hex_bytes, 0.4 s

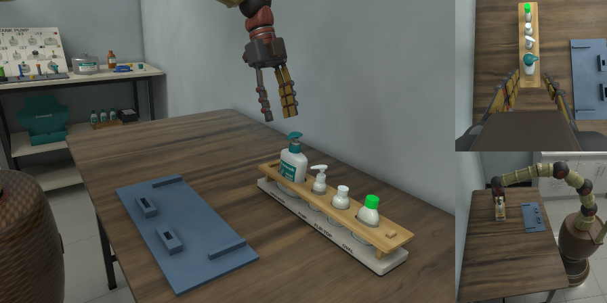R 134 242 780, 24 90 -36, -84 1 -54, 57. Base. Camera 465, 1 41 91, 100 -2 0

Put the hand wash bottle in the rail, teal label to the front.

798B4C5A18128017F2368800800800
